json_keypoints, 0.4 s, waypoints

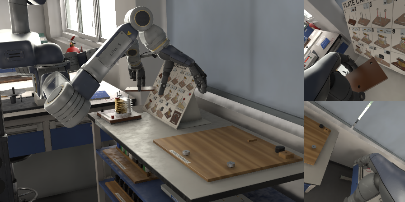R 401 -491 359, 0 0 -100, 97 -26 0, 96, tips 15 -12 123, 21 106 124, 4 106 125, -13 107 122, -28 104 102. L 604 371 187, 0 1 -100, -48 -88 -1, 58, tips 14 -8 125, 24 -81 126, 6 -82 125, -10 -42 57, -22 -41 52. Base. Camera -169 -1663 651, 37 90 -24, 92 -39 -5
{"right": {"points": [401.1, -490.7, 479.3, 344.8, -476.0, 359.3, 456.9, -505.9, 359.2], "thumb": [15.0, -12.1, 123.1], "index": [21.1, 105.7, 124.2], "middle": [4.0, 106.3, 125.3], "ring": [-12.5, 106.7, 121.6], "little": [-28.1, 104.4, 102.2]}, "left": {"points": [604.3, 369.4, 307.4, 585.3, 336.4, 187.1, 622.8, 404.9, 187.7], "thumb": [14.3, -8.4, 124.6], "index": [24.1, -81.3, 125.5], "middle": [6.5, -81.5, 125.1], "ring": [-10.0, -42.5, 57.0], "little": [-21.7, -41.2, 51.6]}, "base": [0.0, 0.0, 0.000]}

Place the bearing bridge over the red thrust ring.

{"right": {"points": [400.9, -490.6, 479.4, 344.8, -476.0, 359.4, 456.9, -505.9, 359.4], "thumb": [14.9, -12.0, 123.1]}, "left": {"points": [589.9, 419.7, 307.5, 567.8, 398.0, 187.3, 612.9, 442.5, 187.7], "thumb": [16.3, -16.4, 124.6], "index": [23.8, -77.9, 125.3], "middle": [6.4, -77.8, 124.4], "ring": [-10.1, -42.7, 56.9], "little": [-21.4, -41.2, 51.5]}}
